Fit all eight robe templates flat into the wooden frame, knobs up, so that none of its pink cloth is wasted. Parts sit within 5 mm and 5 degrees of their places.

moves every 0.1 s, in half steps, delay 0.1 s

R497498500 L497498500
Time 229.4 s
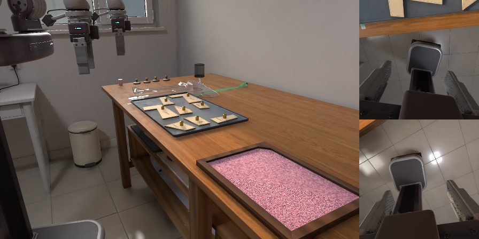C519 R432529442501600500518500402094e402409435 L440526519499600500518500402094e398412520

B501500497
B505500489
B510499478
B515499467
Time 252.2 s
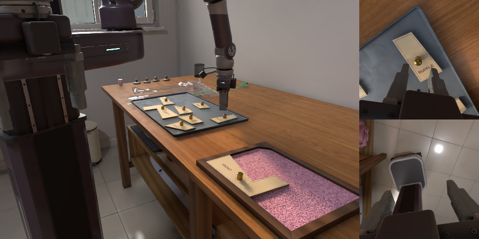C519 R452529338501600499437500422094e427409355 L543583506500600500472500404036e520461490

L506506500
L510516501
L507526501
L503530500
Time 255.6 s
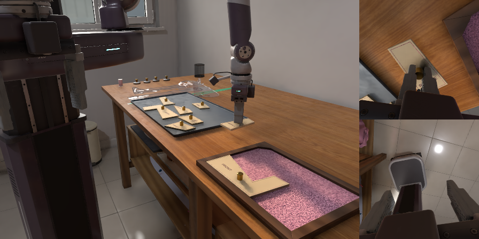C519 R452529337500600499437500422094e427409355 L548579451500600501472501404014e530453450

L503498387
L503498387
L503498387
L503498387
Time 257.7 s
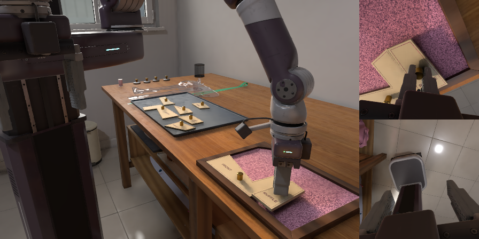C519 R452529337501600500437500422094e427409355 L552588371500600500471500404014e520474398

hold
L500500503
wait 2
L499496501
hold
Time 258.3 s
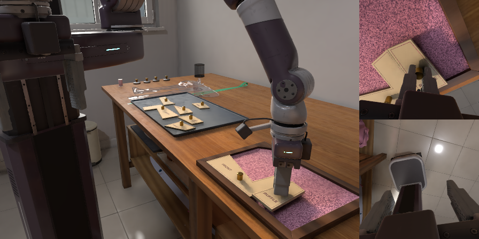C519 R452529337501600500437500422094e427409355 L552588371500600500471500404014e520474398

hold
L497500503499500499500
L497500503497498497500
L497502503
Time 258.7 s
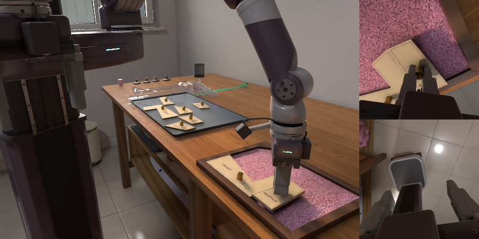C519 R452529337501600500437500422094e427409355 L552588371501600499471499404014e520473398

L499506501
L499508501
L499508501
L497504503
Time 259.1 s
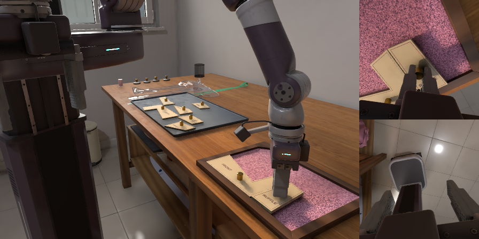C519 R452529337501600500437500422094e427409355 L552590371501600499472499404014e520475398

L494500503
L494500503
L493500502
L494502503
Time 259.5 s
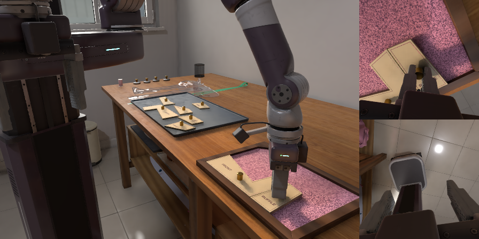C519 R452529337501600500437500422094e427409355 L551590372501600499472499404014e520475398

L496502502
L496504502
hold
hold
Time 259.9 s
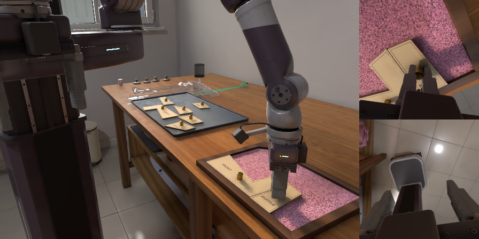C519 R452529337501600500437500422094e427409355 L551591372502600499472500404014e520475398

L499498501500500500500
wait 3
L499498501500500500522
hold
hold
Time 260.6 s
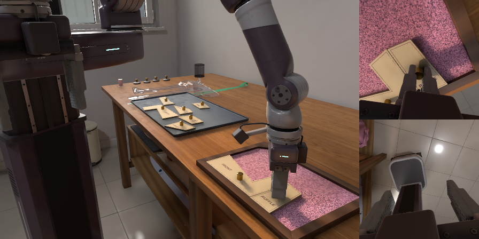C519 R452529337501600500437500422094e427409355 L551591372502600499472500404032e520475398

hold
hold
L497486500
L496470504
L494454527
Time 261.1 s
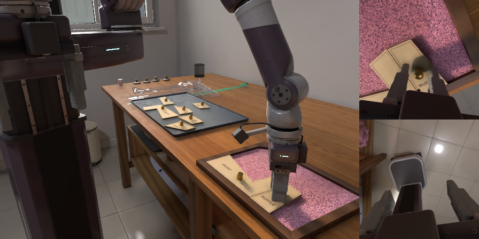C519 R452529337501600500437500422094e427409355 L551589372502600499472500404036e520472398

L492448557500496500500
L489458587501492501500
L488476608501490501500
L486490617501490501500
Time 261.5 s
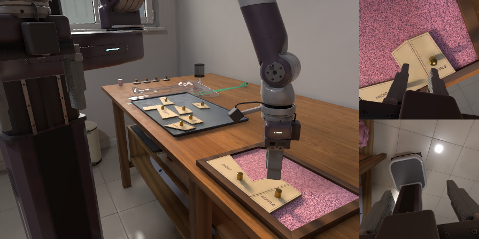C519 R452529337501600500437500422094e427409355 L549580387502600499476499403036e522460406

L486496620501488501500
L483500620501488501500
L482500618501488501500
L479500619501488501500
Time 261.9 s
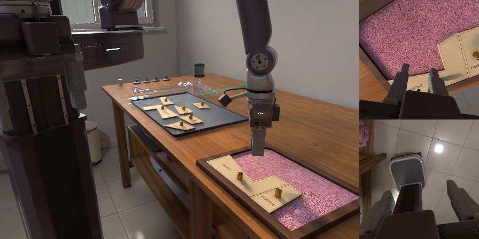C519 R452529337501600500437500422094e427409355 L546580409501600499483499401036e526455421

L476500619503488500500
L472500618503488500500
L470498616501490501500
Re501500499 L469500618501490501500e495496595
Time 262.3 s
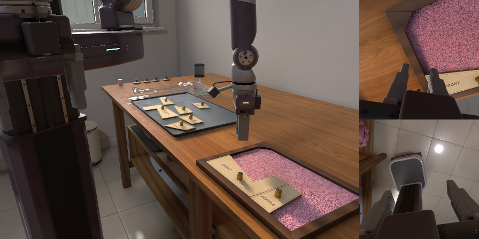C519 R452529337501600500437500422094e427409355 L542580432501600500491500400036e528453438

Re503500497 L466500618500488500500e479500597
Re503500497 L463500615500488500500e467502597
Re503500497 L460498612500488500500e462502595
Re503500497 L458498613500488500500e458502594
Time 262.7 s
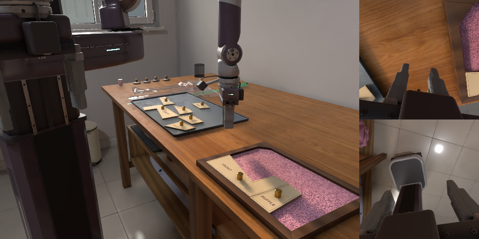C519 R452529337501600500437500422094e427409354 L535580456501600500499500400036e522453457

L455498613500488500500e461502594
L452498613500488500500e459502593
Re500500500 L450500612500488500500e454502590
L450502609500490500500e452504586
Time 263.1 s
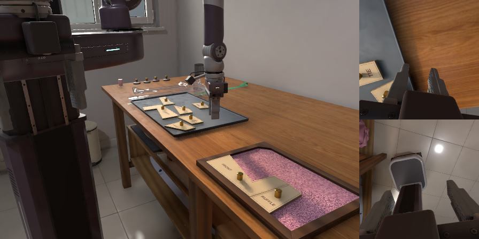C519 R452529337501600500437500422094e428409354 L526580479500600500507500400036e513453476

Re501500499 L450504606500490500500e452508580
Re503500497 L454512590501488501500e461516567
L464518570501488501500
L475522545501490501500
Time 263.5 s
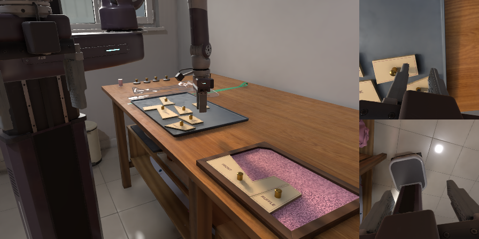C519 R452529338501600500437500422094e428408354 L517581498500600499515499401036e505456490

L487520523503494500500
L493512507
L497504500
hold
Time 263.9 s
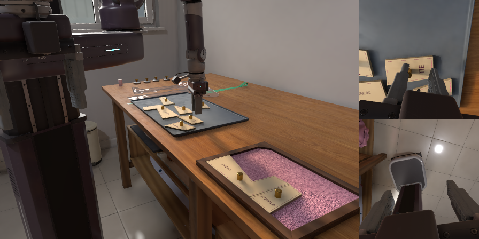C519 R452529338501600500437500422094e428408354 L515585503500600500519500402036e504459492

hold
L474506514
L455516526
L463520520500498500500
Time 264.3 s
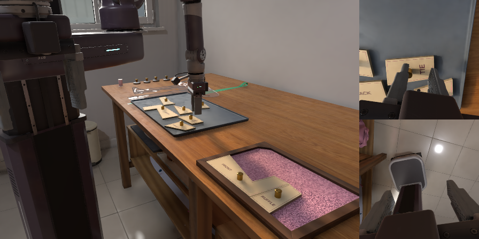C519 R452529338501600500437500422094e428408354 L512586504500600500519500402036e501461495

L485520508
L497520500
L499518499
L499512499
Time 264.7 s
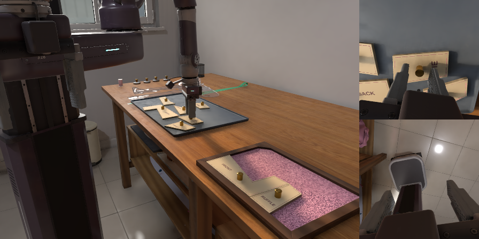C519 R452529338501600500437500422094e428408354 L509591506500600500519500402036e500465497

L499506499
hold
hold
hold
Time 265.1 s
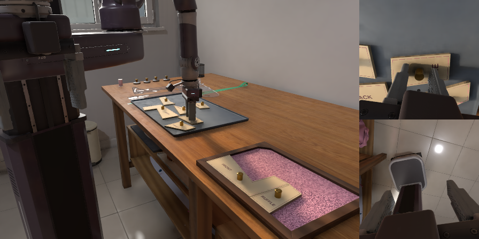C519 R452529338501600500437500422094e428408354 L509592506500600500520500402036e500466497

L499498499500500500464
hold
hold
hold
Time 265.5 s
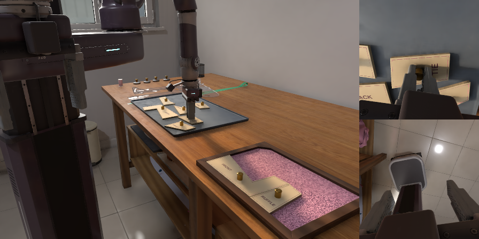C519 R452529338501600500437500422094e428408354 L509592506500600500520500402013e500466497

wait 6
L500480497
L501462493
L513446474
L527442449500502500500
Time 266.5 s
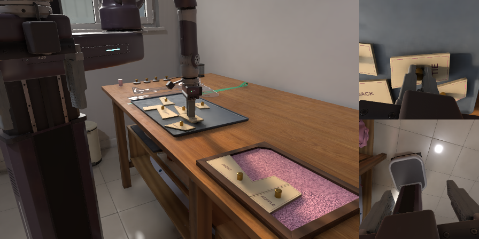C519 R452529338501600499437500422094e428408354 L509587505500600500520500402013e501459494

L543454423500508500500e532458435
L553474405499516501500e539476422
L557488398499526501500e542492414
L557494395499532501500
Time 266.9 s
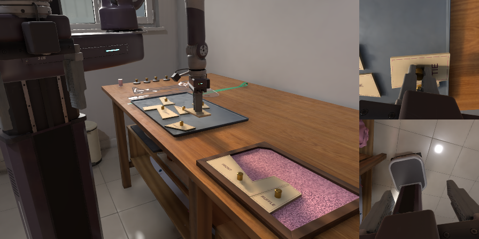C519 R452529338501600499437500422094e428409354 L518579489500600500512500401013e509453479

L556498394499536499500
L554498392499538499500
L550500391499538499500
L550498391499538499500
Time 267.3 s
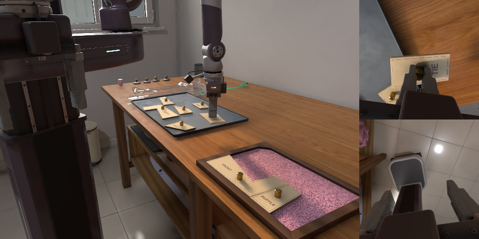C519 R452529338501600499437500422094e428409354 L530579468499600501486501401013e517453462

L547498389499538499500
L545498387497536500500
L540498388497536500500
L538498386499538499500
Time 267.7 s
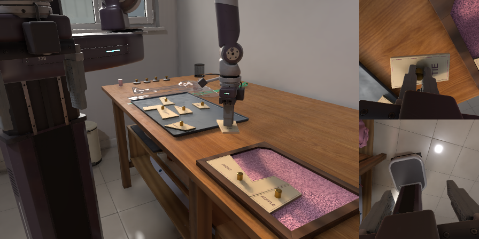C519 R452529337501600499437500422094e428409354 L540579446499600501461501408013e521454444

L535498386499538499500
L533498387497538500500
L530498387497536500500
L527498384497536500500
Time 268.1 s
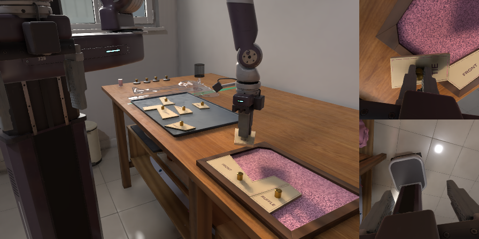C519 R452529337501600499437500422094e428409354 L547579423499600501438501422013e522457428

L525498383497538500500
L522498383497538500500
L520498383499538499500
L518498384499538499500
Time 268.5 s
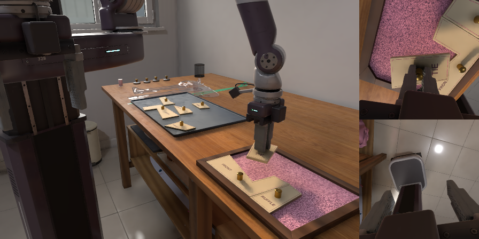C519 R452529337501600499437500422094e428409354 L553579399499600501420500441013e521462414

L517498383499538499500
L517500383497536500500
L515504385497536500500
L513510390497536500500
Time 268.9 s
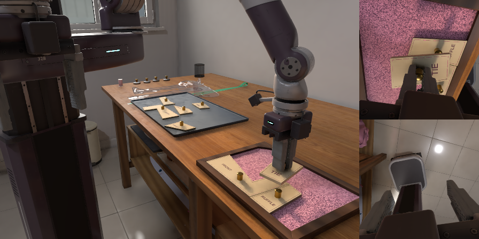C519 R452529337501600500437500422094e427408354 L557579376499600501407500463013e519472402

L509522416497528497500
L504534445497520497500
L501534472
L501524490
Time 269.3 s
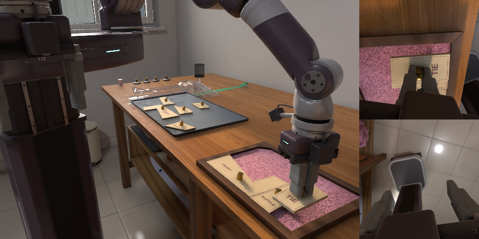C519 R452529337501600500437500422094e427408354 L559585360500600501402500481013e518485396

L500512500
hold
hold
hold
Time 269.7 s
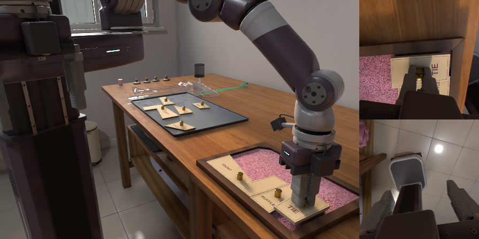C519 R452529337501600500437500422094e427408354 L559587360500600500402500481013e518487396

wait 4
L499500504
L500502506
L500504506
L500506503
L499508501
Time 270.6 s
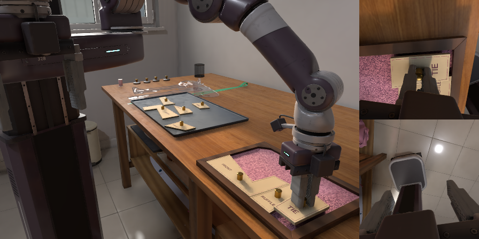C519 R452529337501600500437500422094e427408354 L559588360500600500402500481013e518488397

L497508503
L496508502
L496504499
L493500499
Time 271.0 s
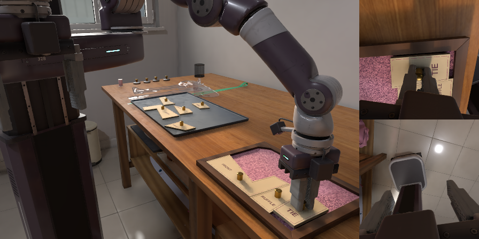C519 R452529337501600500437500422094e427408354 L559591360500600500402500481013e518490397

L491498498
L491498498
L491498498
L491500498
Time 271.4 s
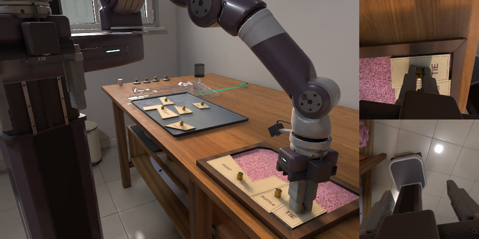C519 R452529337501600500437500422094e427408354 L558591360500600500402500481013e517489396

L493502499
L494502500
hold
L499500501
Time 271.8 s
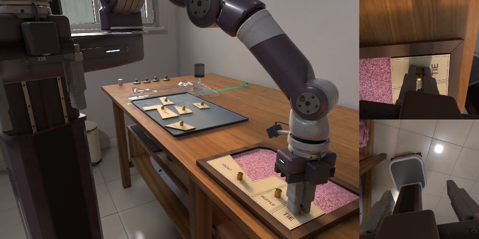C519 R452529337501600500437500422094e427408354 L557591359500600500402500481013e517490396

hold
L499500501500500500500
hold
L499500501500500500522
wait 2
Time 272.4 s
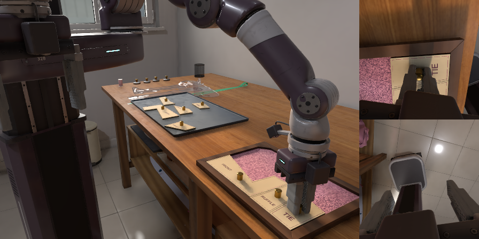C519 R452529337501600500437500422094e428409354 L557591359500600500402500481035e517490396

hold
L497496503
L497480503
L497462506500498500500
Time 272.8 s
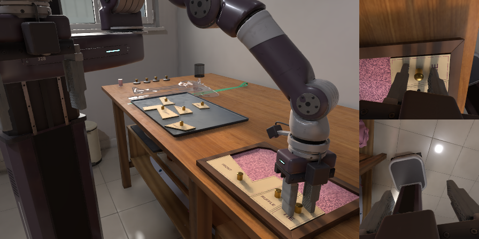C519 R452529337501600500437500422094e427408354 L557589359500600500402500481035e517489396

L494448530500492500500
L488448564500486500500
L483460593500476500500
L480478611501468501500
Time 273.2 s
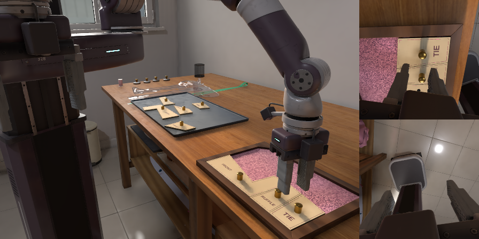C519 R452529337501600500437500422094e428409354 L555581370501600499404500472035e518472401

L478490620501464501500
L478496620501464501500
L476500619501464501500
L476500619501462501500
